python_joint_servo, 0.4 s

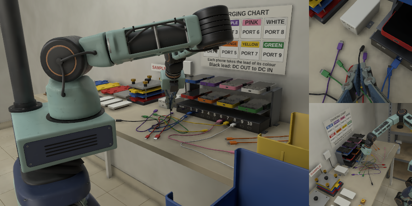R joints 33 79 77 113 -93 44 15, 509 286 65, 21 47 -86, 92 -40 0, 2. Torso joints 387. Base. Camera -117 -689 417, 47 84 -28, 87 -50 -3
arm.servo_j([0.577, 1.380, 1.335, 1.966, -1.626, 0.760, 0.269])
arm.gripper.move(0.002)
torso.move(0.387)
base.move(0.000, 0.000, 0.000)

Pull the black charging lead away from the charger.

arm.servo_j([0.427, 1.378, 1.303, 1.826, -1.485, 0.887, 0.093])
arm.gripper.move(0.000)
